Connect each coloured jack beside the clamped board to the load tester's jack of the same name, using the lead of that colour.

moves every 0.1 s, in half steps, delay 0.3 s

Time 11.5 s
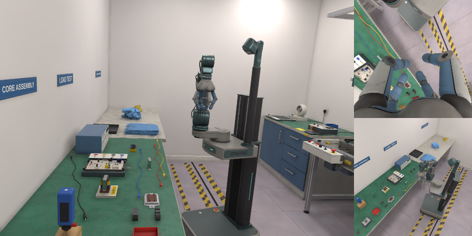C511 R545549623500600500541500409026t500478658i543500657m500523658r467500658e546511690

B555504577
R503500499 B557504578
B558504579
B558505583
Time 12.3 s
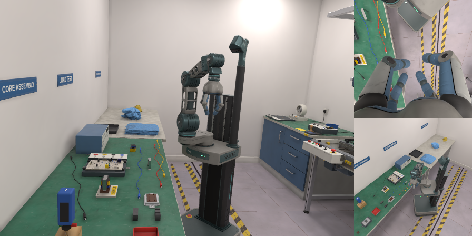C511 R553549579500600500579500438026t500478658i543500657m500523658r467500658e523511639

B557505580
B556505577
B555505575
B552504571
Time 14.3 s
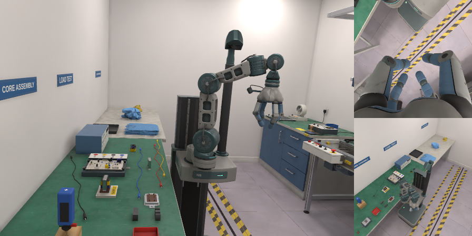C511 R605549528500600500599500511026t500478658i543500657m500523658r467500658e541511549

B538500490
B525500490
hold
hold
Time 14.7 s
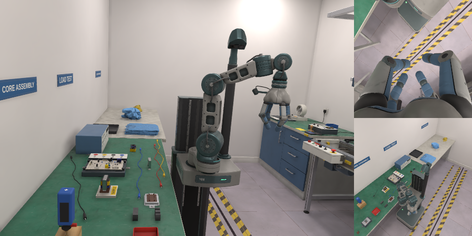C511 R608549512500600500599500513026t500478658i543500657m500523658r467500658e544511533

hold
R501500498
hold
hold
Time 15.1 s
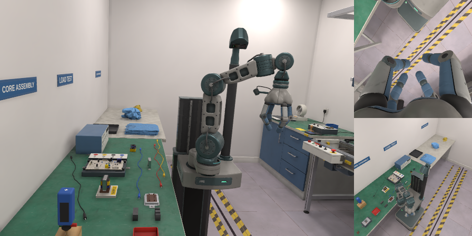C511 R607549509500600500599500511026t500478658i543500657m500523658r467500658e543511531

hold
hold
hold
hold
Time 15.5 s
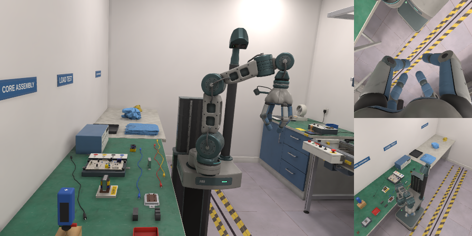C511 R607549509500600500599500511026t500478658i543500657m500523658r467500658e544511531

R498502495500502500500
R494506481501506503500
R485512458501512503500
R474522433502522505500
R455532407504530506500
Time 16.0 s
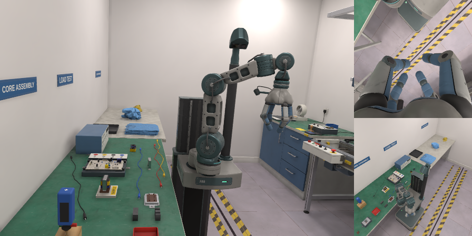C511 R607549509500600500599500510026t500478658i543500657m500523658r467500658e544511530

R434540384505538508500
R404548367505544508500
R368558355507552509500
R327568356510558508500
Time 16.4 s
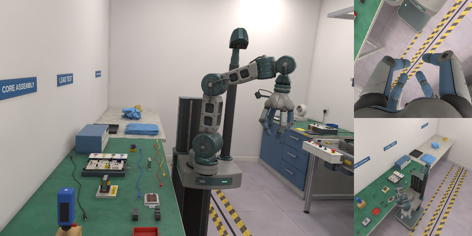C511 R600555493496600503600504493026t500478658i543500657m500523658r467500658e544511527

R283578365512562507500
R240584390516568504500
R207590427516572502500
R214590461508580501500
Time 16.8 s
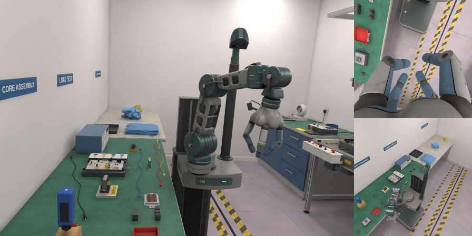C511 R570567464493599513590512457026t500478658i543500657m500523658r467500658e538513516

R249580480498590506500
R288570490489598513500
R302566504487600517500
R298564528489598517500
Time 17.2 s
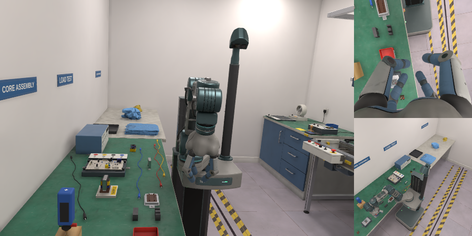C511 R513585451504597524555518419026t500478658i543500657m500523658r467500658e519517506

R304560552491594518500e428514512
R318556572491590518500e438514518
R334552586493584519500e442512524
R352548597496578518500e445512527
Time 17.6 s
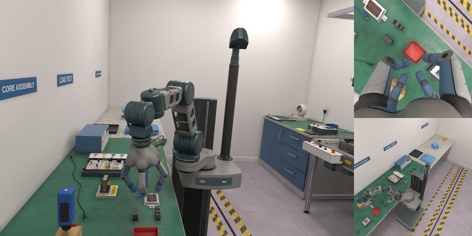C511 R471599454507599514488515402026t500478658i543500657m500523658r467500658e501521506

R372544600496570516500e451512529
R396538598498560512500e458512527
R416530589500550511500
R437524573500540511500
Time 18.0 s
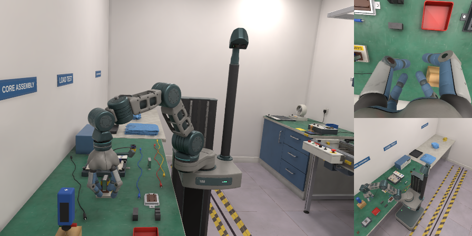C511 R438610472502600507434507425026t500478658i543500657m500523658r467500658e489524511

R457518554499530508500
R474510535500520506500
R489504517
hold
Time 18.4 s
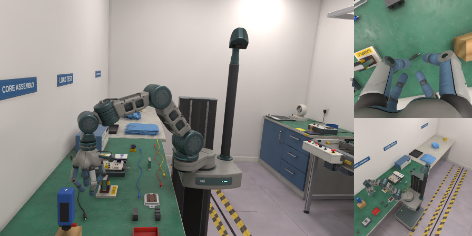C511 R422616489498600507413502451026t500478658i543500657m500523658r467500658e483526516

hold
R501520498
R501544498
R501564498
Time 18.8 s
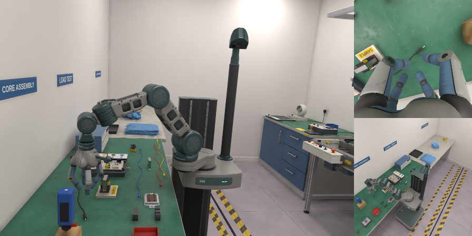C511 R419617492496600507410500457026t500478658i543500657m500523658r467500658e482526517

R501568498
R502558501
R502542501
R500522500500500500500
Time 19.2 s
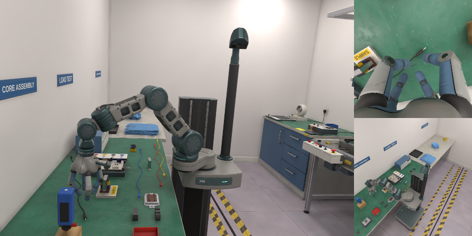C511 R419627492497600507410500457026t500478658i543500657m500523658r467500658e479530515

R500508500
hold
hold
R494518498
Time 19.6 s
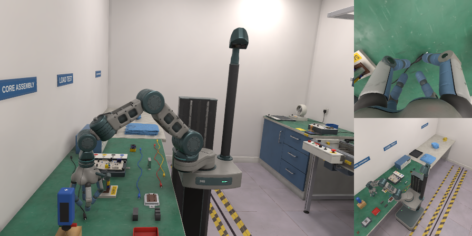C511 R419634492497600507410500456026t500478658i543500657m500523658r467500658e477532514

R489538494498502499500
R486546493498504499500
R489542494
R495532496
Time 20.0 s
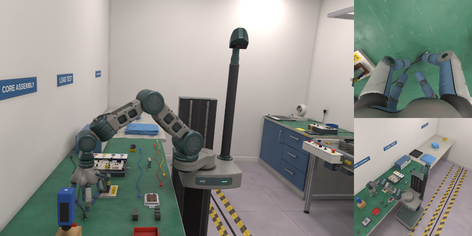C511 R419637492497600507410500457026t500478658i543500657m500523658r467500658e475534513

R500524500
R500522506
hold
hold
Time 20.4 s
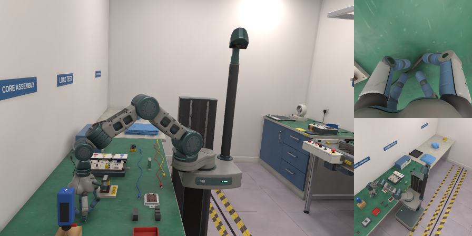C511 R417643490497600505409500458026t500478658i544500657m500523658r468500657e472538512

hold
Rt500504501m500497500
hold
hold
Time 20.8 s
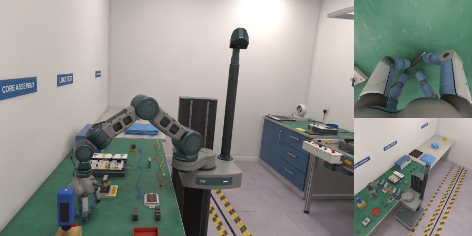C511 R417644490498600504409500457026t500478658i545500656m500523658r468500657e472538513

Rt500503500i499500500m500497500
hold
Rm500497500
Rm500497500
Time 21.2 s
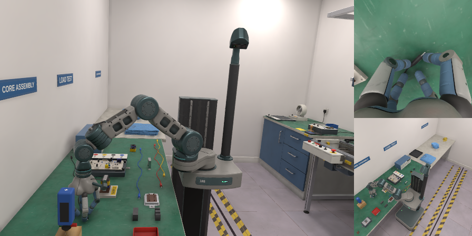C511 R417644490498600505409500458021t500480659i545500657m500520658r468500657e472538513

hold
Rm500497500
hold
hold
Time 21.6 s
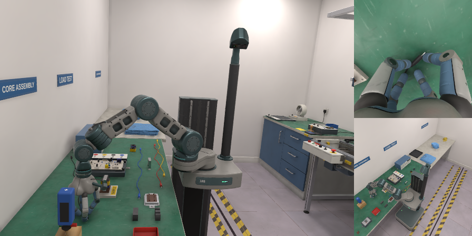C511 R417644490498600505409500458016t500481659i545500657m500516658r468500657e472538512

Rt500505499m500496499
Rm500495499
Rm500495498
Rm500495498
Rm500495498
Rt500502499
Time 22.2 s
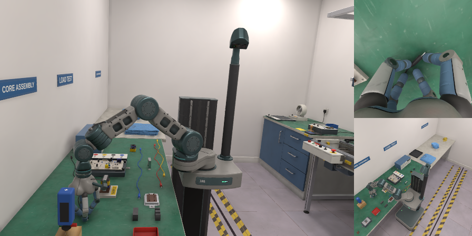C511 R418644490498600506409501458010t500482659i545500657m500511657r468500657e472538512

hold
hold
hold
Rt500496499i497500501m500503500
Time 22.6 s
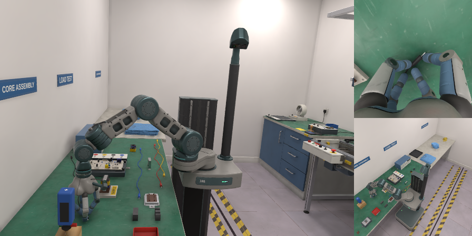C511 R418644490498600506409501458005t500482659i545500656m500506655r468500657e472538512

hold
hold
Rt500495501i499500501m500503500
Rt500497501m500503500
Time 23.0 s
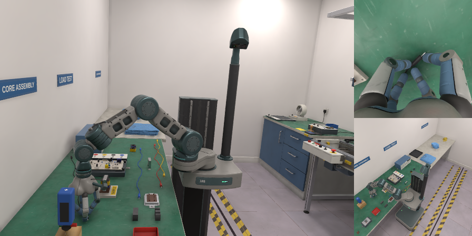C511 R417644490498600505410500457009t500479658i544500656m500507655r468500657e472538513

hold
Rt500498501m500503500
Rt500497501m500503500
Rt500496502m500504501
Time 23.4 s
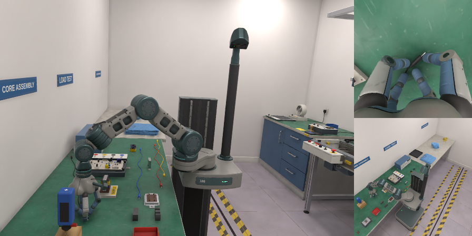C511 R417644490498600504410500457015t500476658i544500656m500511655r468500657e472538513

Rt500495502m500504501
Rt500494502m500505501
Rt500494502m500505501
hold
hold
